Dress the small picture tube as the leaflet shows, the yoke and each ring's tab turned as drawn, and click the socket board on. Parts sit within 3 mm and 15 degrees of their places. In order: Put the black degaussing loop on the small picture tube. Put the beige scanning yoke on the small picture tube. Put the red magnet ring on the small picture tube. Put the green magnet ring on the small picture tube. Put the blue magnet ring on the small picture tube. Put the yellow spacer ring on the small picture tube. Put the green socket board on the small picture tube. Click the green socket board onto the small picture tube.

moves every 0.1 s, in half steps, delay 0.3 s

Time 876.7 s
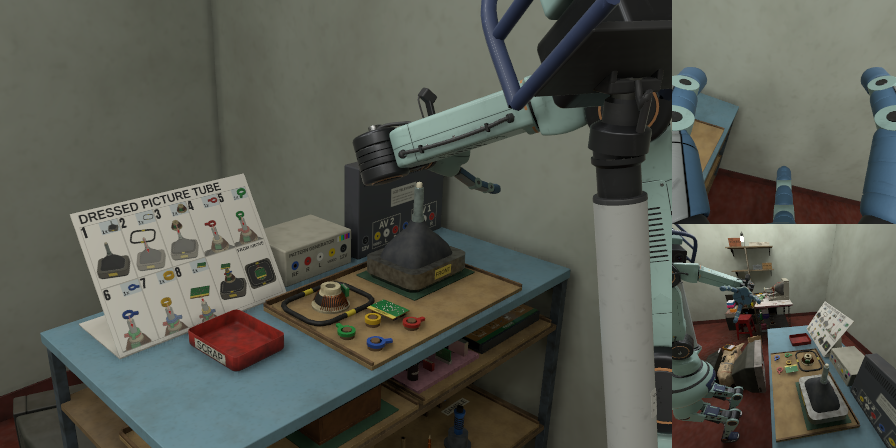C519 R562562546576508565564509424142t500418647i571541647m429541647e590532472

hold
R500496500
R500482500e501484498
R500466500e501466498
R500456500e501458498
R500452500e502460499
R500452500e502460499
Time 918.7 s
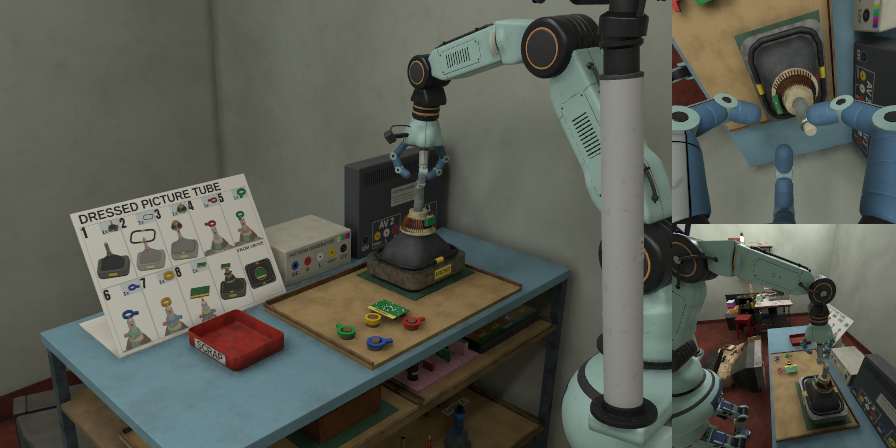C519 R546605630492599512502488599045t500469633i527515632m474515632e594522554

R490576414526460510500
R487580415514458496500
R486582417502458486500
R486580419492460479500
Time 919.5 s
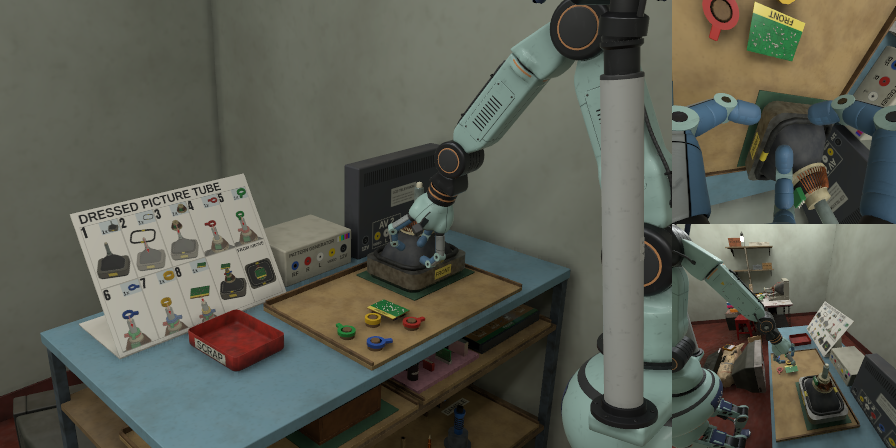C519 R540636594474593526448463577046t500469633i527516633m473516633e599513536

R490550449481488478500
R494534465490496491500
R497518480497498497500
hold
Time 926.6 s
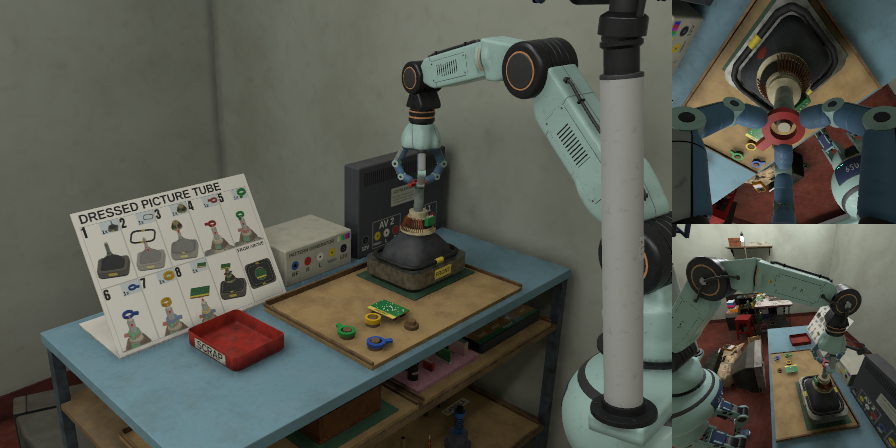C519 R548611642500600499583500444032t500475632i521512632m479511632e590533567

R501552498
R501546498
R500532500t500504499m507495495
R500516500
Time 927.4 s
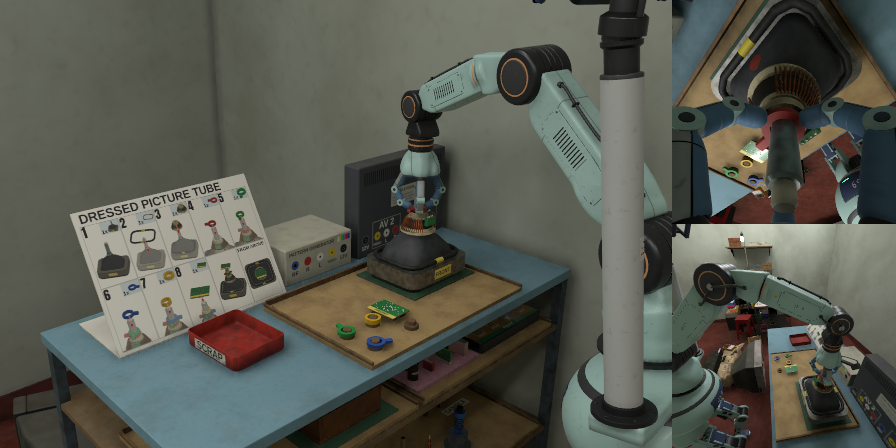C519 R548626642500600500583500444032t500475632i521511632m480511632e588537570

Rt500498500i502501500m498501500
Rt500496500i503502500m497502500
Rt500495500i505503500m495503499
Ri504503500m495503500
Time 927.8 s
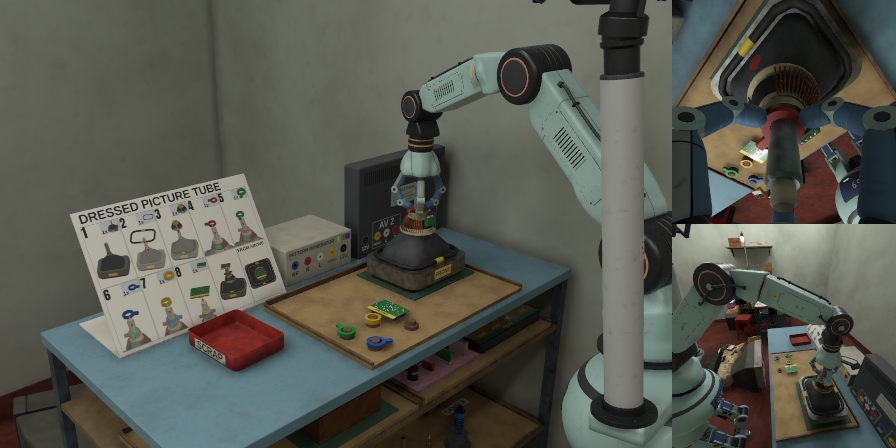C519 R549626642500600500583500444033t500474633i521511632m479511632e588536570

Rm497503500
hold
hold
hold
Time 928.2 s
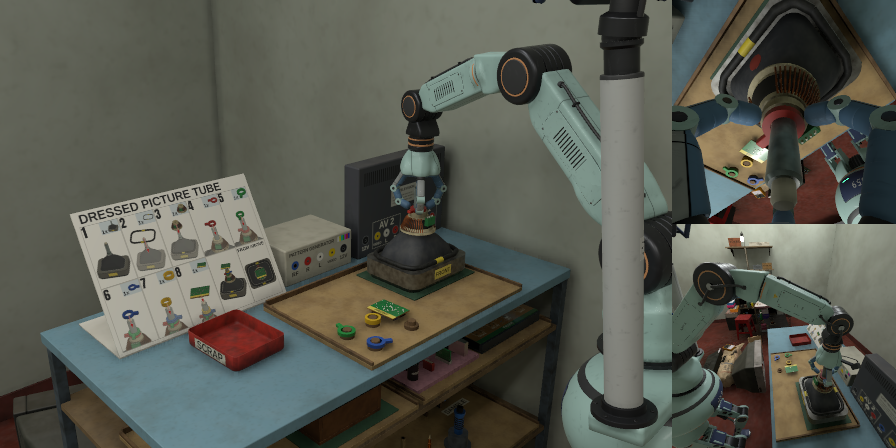C519 R548626642500600500583500444043t500469632i526514632m474514632e588536570

R500474500
R500444500
R499422498500498500500
R494414492500496500500
R484430475502492501500
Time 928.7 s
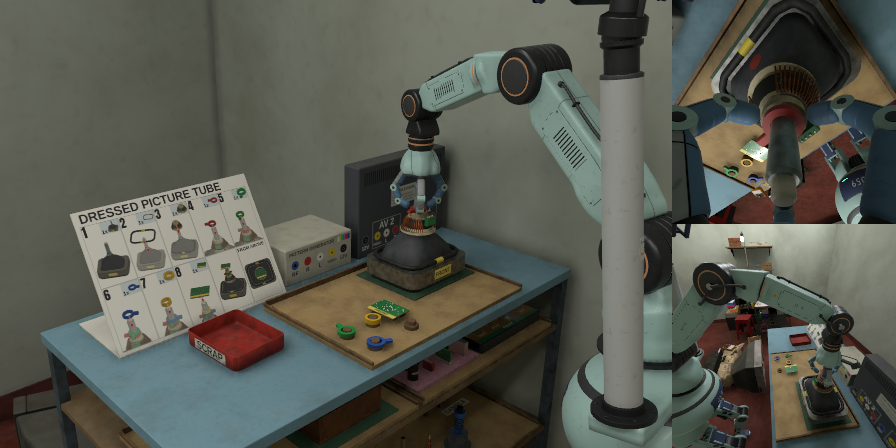C519 R548624642500600500583500444046t500469632i527515632m473515632e588536569

R472454454505490504500
R458484428518484511500
R449508408531480522500
R448532398539478530500
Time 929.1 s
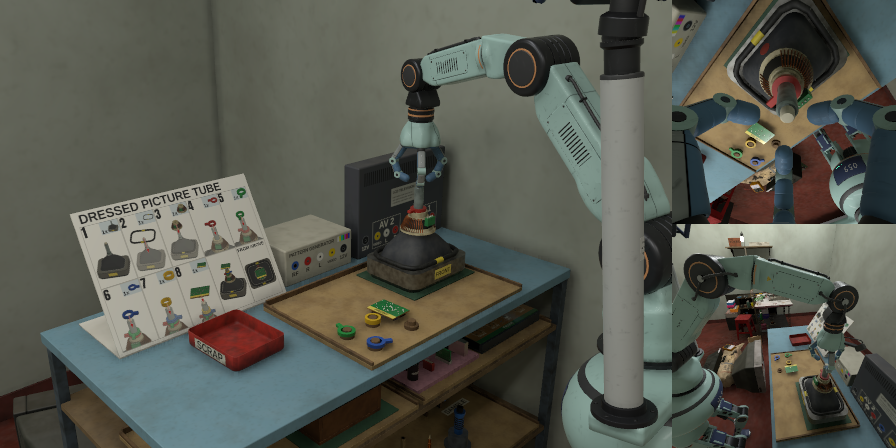C519 R547607639499600501585501447046t500469632i527515632m473516632e590531564

R452550401541476533500
R450562406532476528500
R450568413520476518500
R450574415510476509500
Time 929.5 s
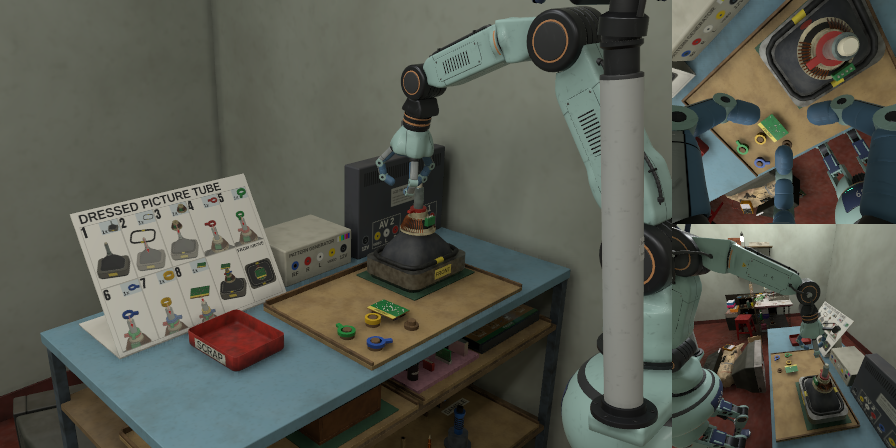C519 R536608622484597520589523461046t500469632i527515632m473516632e595517545

R452574415502476501500
R452576415492476491500
R450572419485476481500
R448572420478476467500
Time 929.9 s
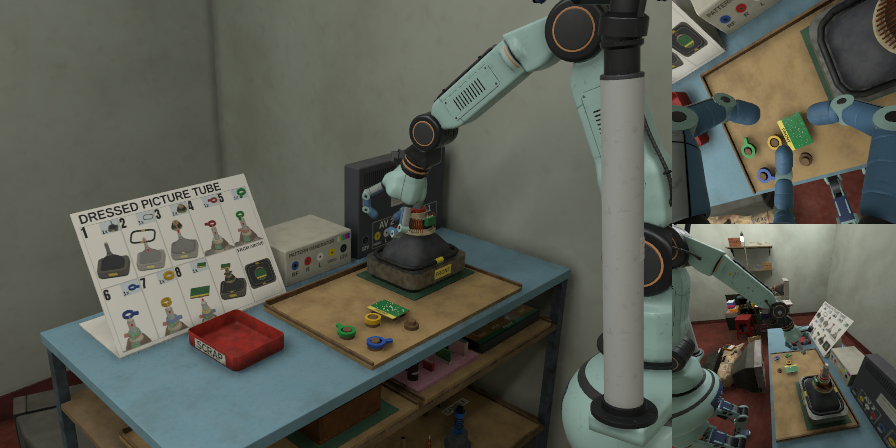C519 R524622603466588532590541483046t500469632i527515632m473516632e597514537

R447572422473476457500
R449570425473482457500
R455562431479488465500
R466548444487492480500
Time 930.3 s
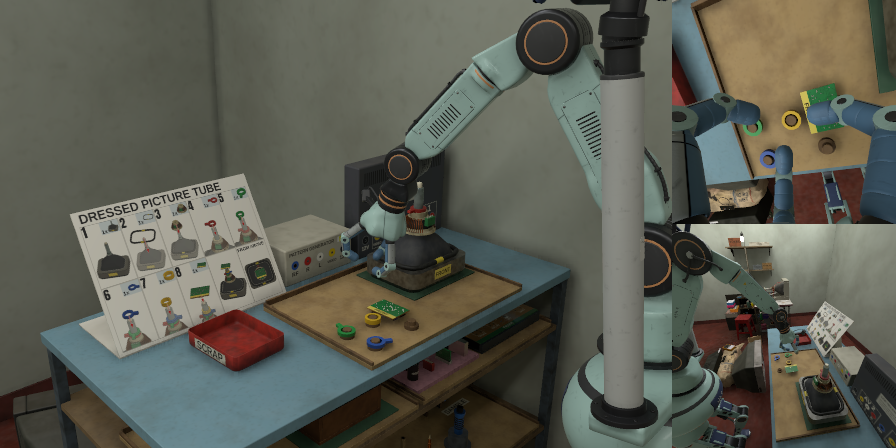C519 R514638584475595518596526497046t500469632i527515632m473516632e584520540

R478532462494496492500
R490516483
hold
hold
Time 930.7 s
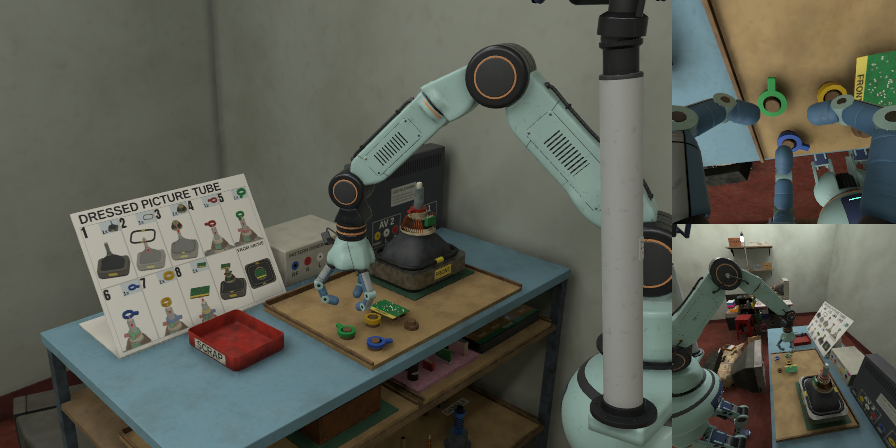C519 R504652569500600501600500505046t500469632i527515632m473516632e566534542

hold
R500518500500502500500
R498538499500504500500
R498546499500504500500
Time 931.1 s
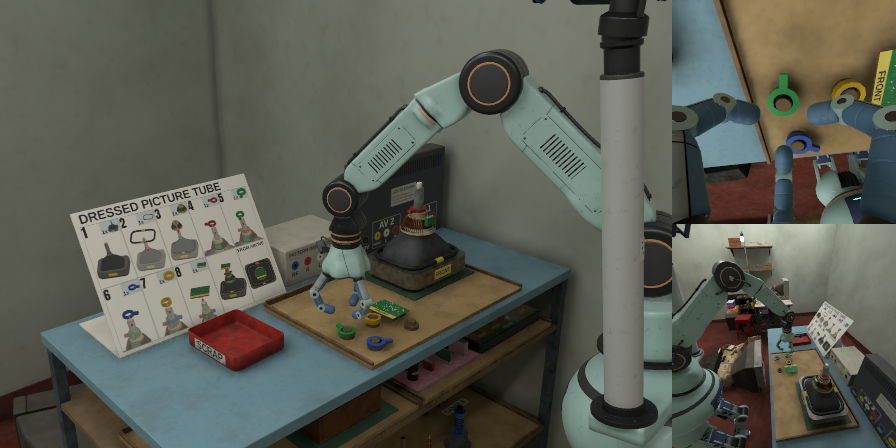C519 R503654567500600500600500506046t500469632i527515632m473516632e564535542

R500542500
R502534501
R500526500
R500514500
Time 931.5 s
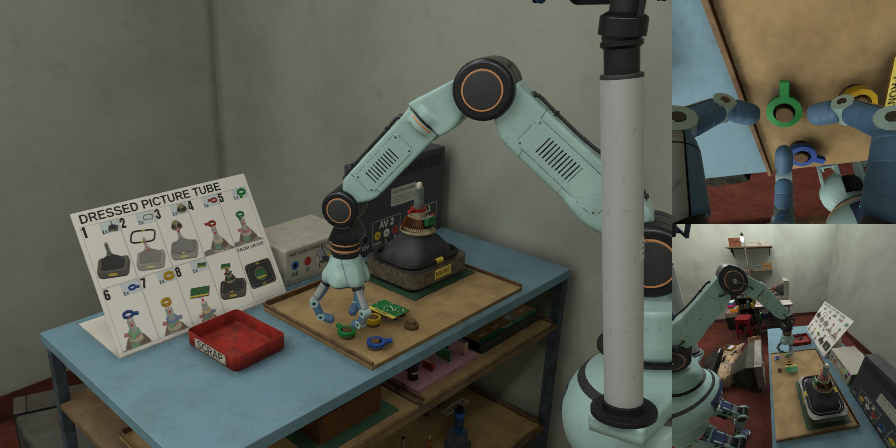C519 R503661567500600500600500504046t500469632i527515632m473516632e561539543

R500504500
hold
hold
Rt500511500i490495500m510494500
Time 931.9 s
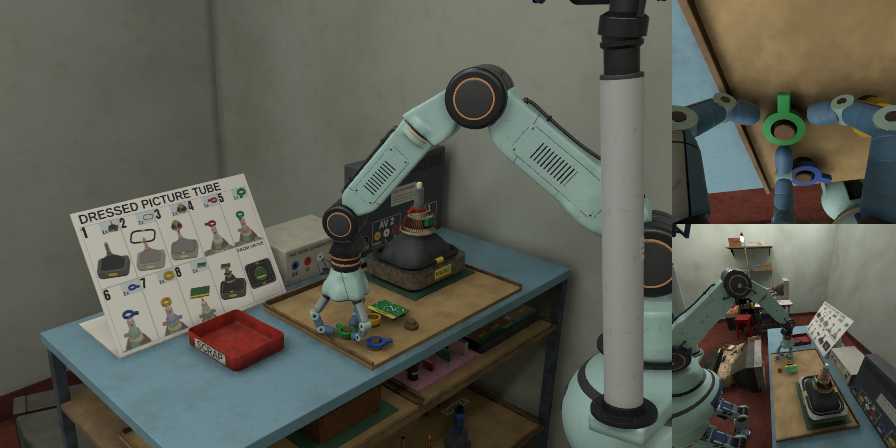C519 R503666567500600500600500503046t500469632i527515632m473516632e559542544

hold
Rt500506500i496498500m504498500
Rt500499499i499499499m501499499
Rt500501497i496497496m504497496
Rt500504497i493495495m507496495
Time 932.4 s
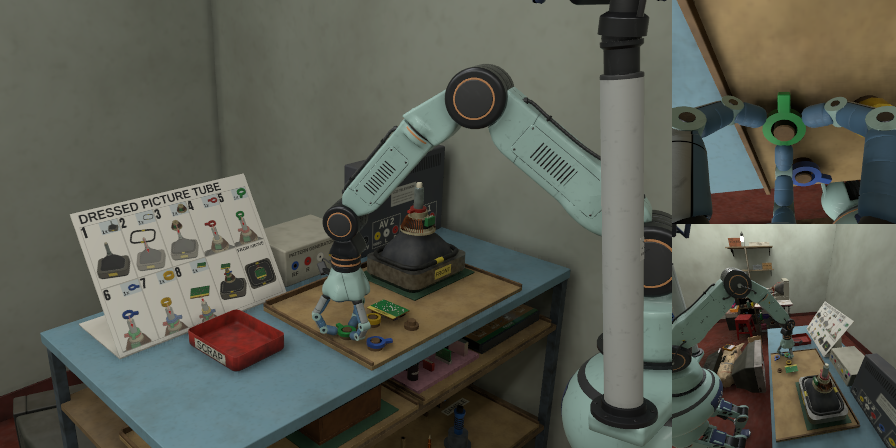C519 R503666567500600500600500503034t500475633i522513633m478513633e559542544

Ri493496496m507496496
Rt500505498
R500490500
R499474502
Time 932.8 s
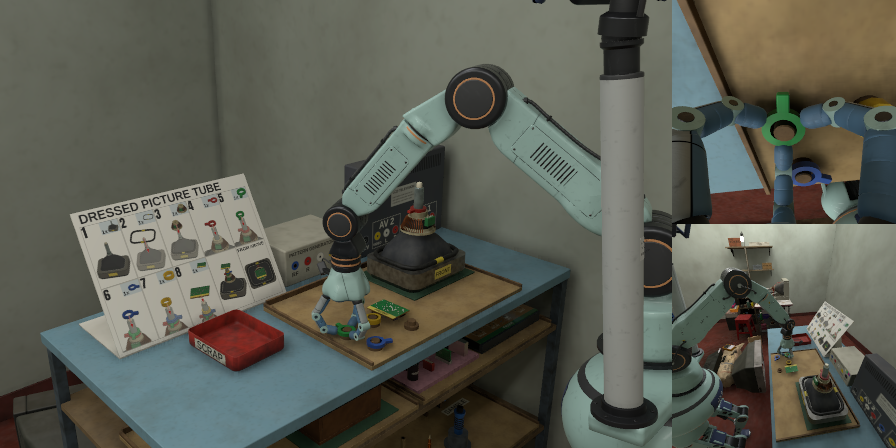C519 R503666567500600500600500503033t500475632i521512632m479512632e559542544

R507456512501494504500
R516438530504484507500
R523434542509468513500
R526444547515452519500
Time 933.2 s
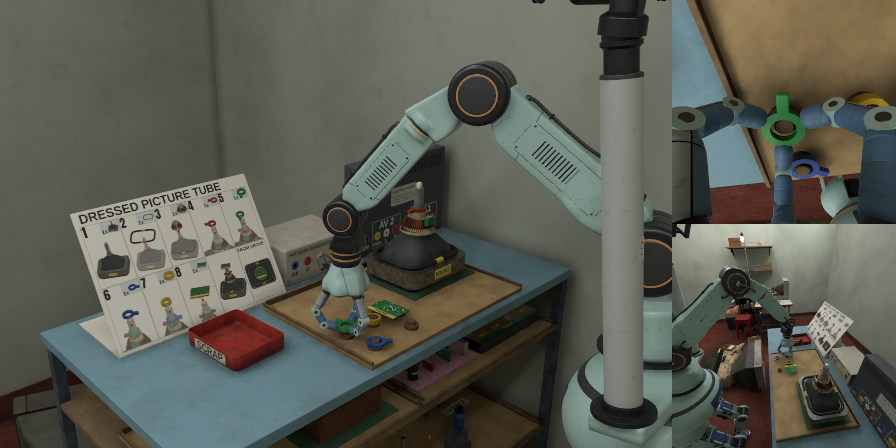C519 R503663567500600500600500504033t500475632i521512632m479512632e560540544

R527454545521442521500
R525460543524438517500
R522464538527438514500
R521466537532440511500
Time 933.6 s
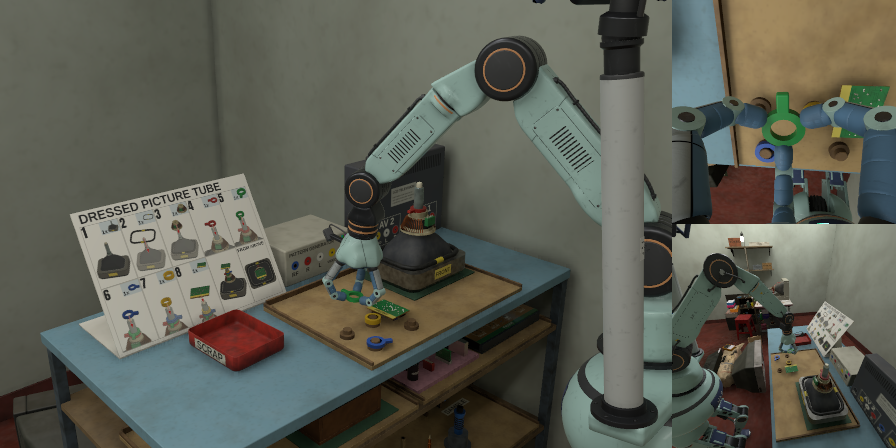C519 R508650577487599507594510532033t500475632i521512632m479512632e571530543

R522464538535440508500
R521464537534442504500
R522464540536440498500
R522462540534440491500
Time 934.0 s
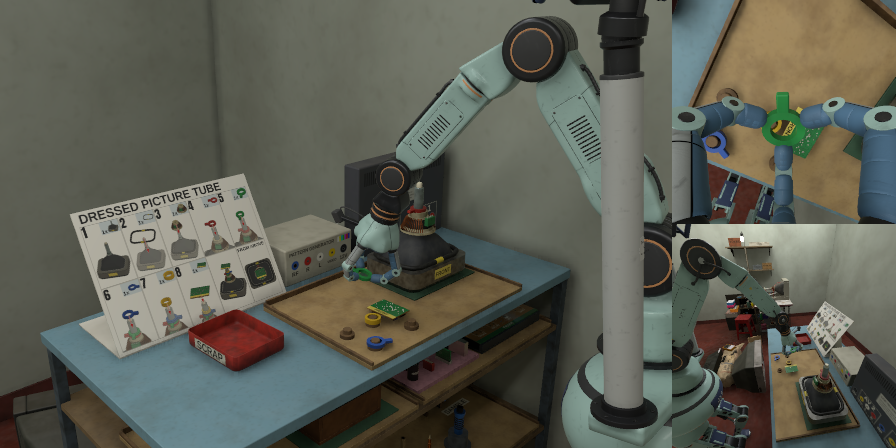C519 R512641585471594520569506572033t500475632i521512632m479512632e581522541

R521462542531440486500
R519462541530442482500
R519462541529440477500
R521462543528440475500
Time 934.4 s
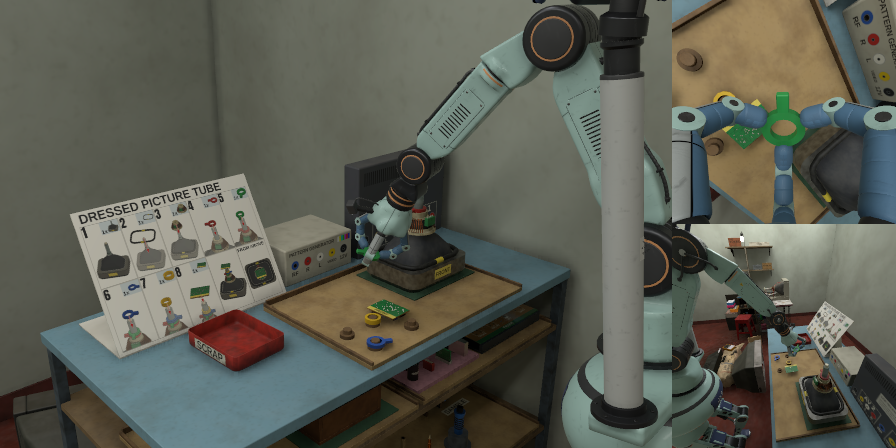C519 R517633594463589528530482594033t500475632i521512632m479512632e589517539

R521462543526440476500
R523462544526440474500
R523464544524440474500
R520466545519440470500
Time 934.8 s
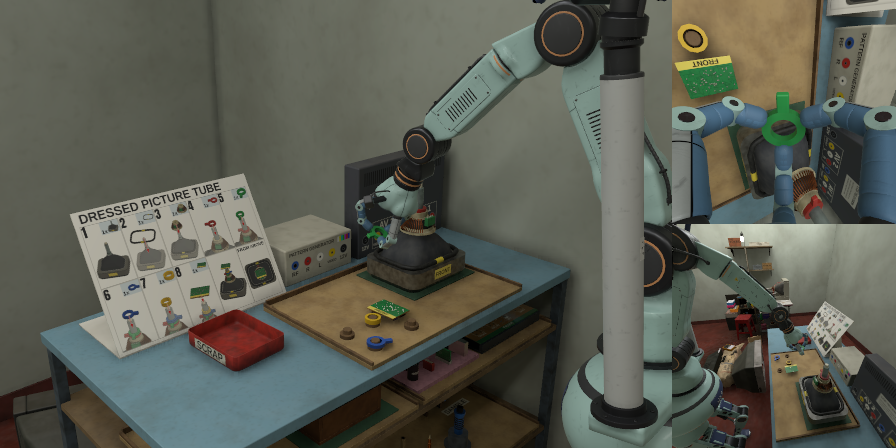C519 R522625603465588531482461590033t500475632i521512632m479512632e594515539

R520468545512440466500
R520470545506442464500
R520472547502440465500
R520472547497440466500
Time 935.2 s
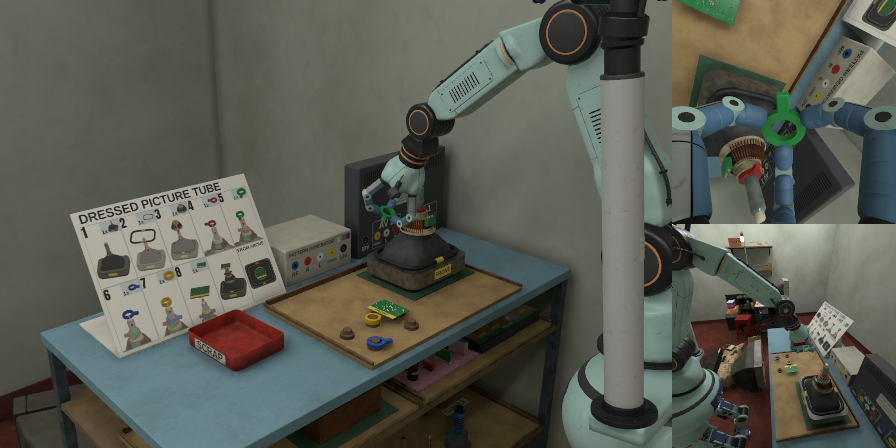C519 R527617613470590530437457565033t500475632i521512632m479512632e596515540

R520476547492440469500
R523478550490438470500
R525478557485440473500
R529478567482446476500
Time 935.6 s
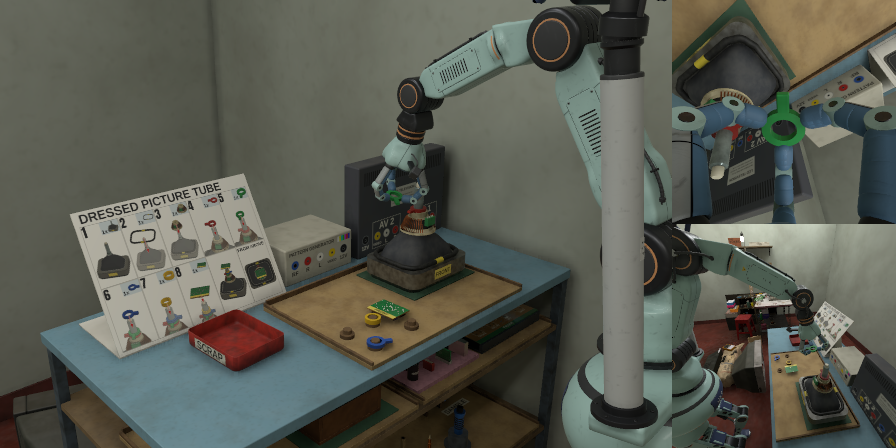C519 R532611623483597519407478529033t500475632i521512632m479512632e594518546

R531484567482458482500
R528490556490476491500
R519494537497490497500
R508498515
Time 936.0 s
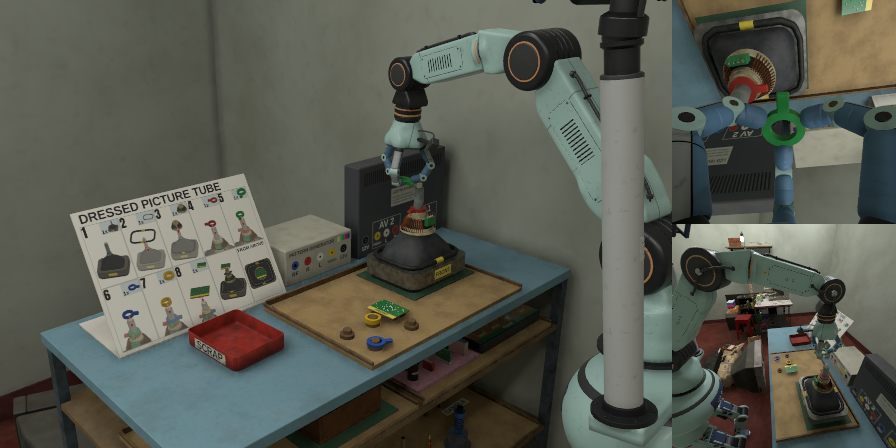C519 R538606635497600503401498489033t500475632i521512632m479512632e588528560

hold
hold
hold
R520504502
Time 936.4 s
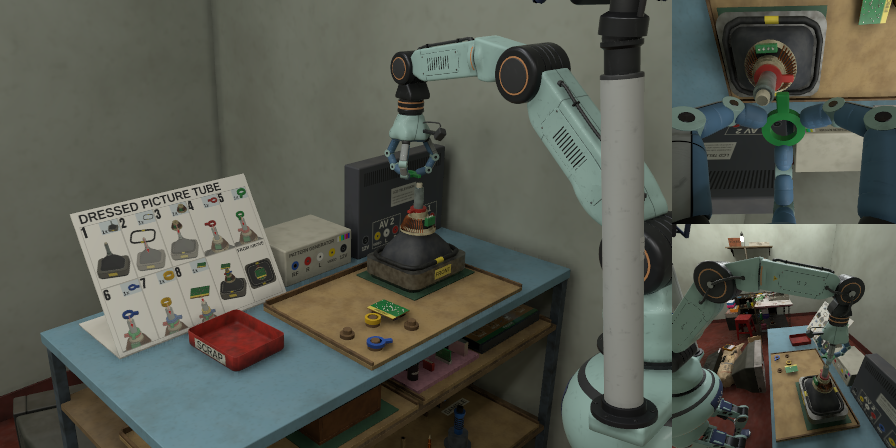C519 R542605642499600500402499481033t500475632i521512632m479512632e587536568

R539510503500498500500
R535526502
R516540501
R506540502499500498500
R502534501
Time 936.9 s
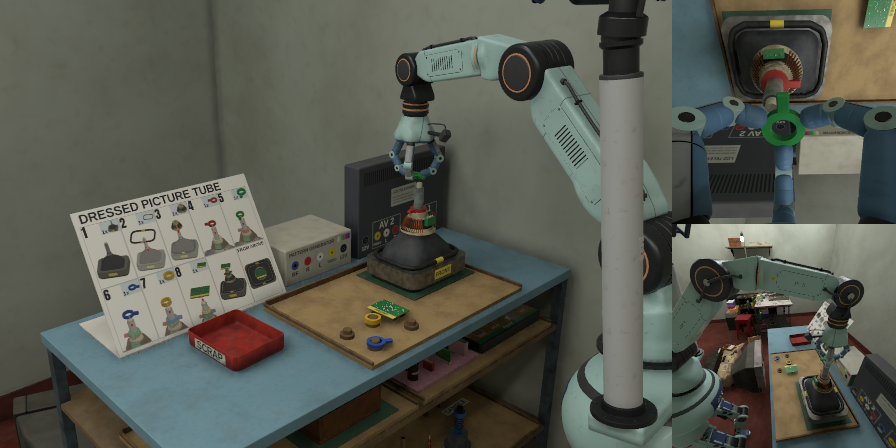C519 R546606642500600500402500481033t500475632i521512632m479512632e589534567

R501540498500500500500
R500550500
R500546500t500505497m505496498
R500536500
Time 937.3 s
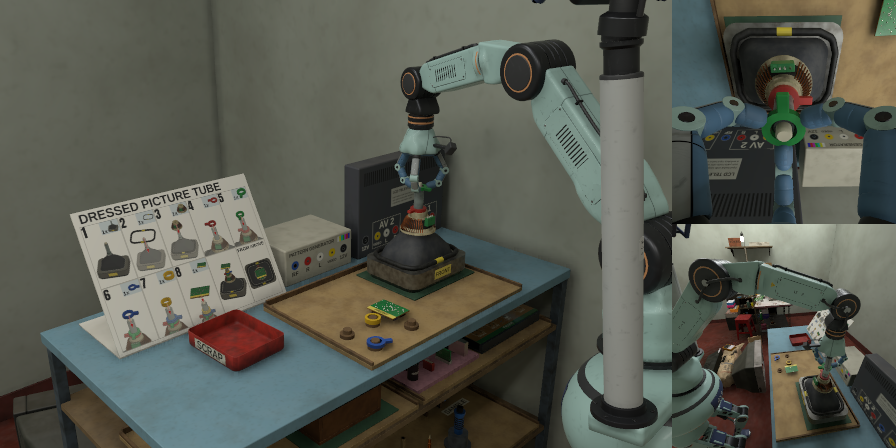C519 R548614642500600499402500480033t500475632i521512632m479512632e589534568

R501520498
hold
hold
Rt500503499i495497498m505497498
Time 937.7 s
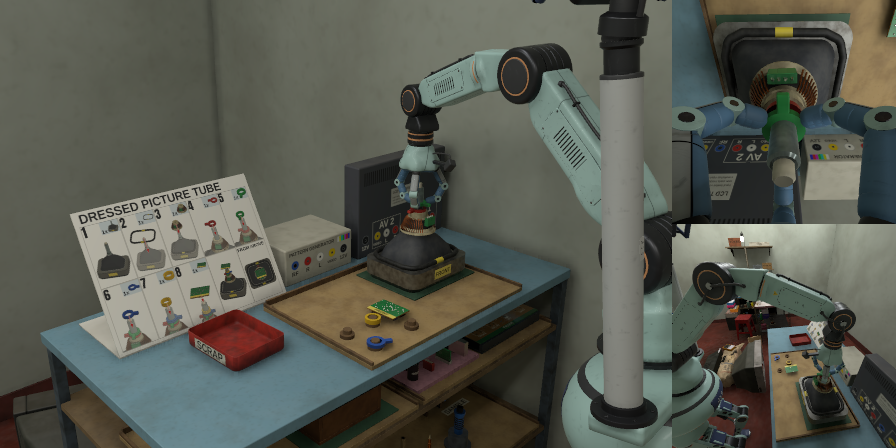C519 R548624642500600499402500480033t500475632i521512632m478512632e588536569

Rt500501499i498499499m502499499
R499498502t500499500i501500500m499500500
Rt500497500i503502500m497502500
Rt500496500i504502500m496502500
hold
Rt500498500m498502500
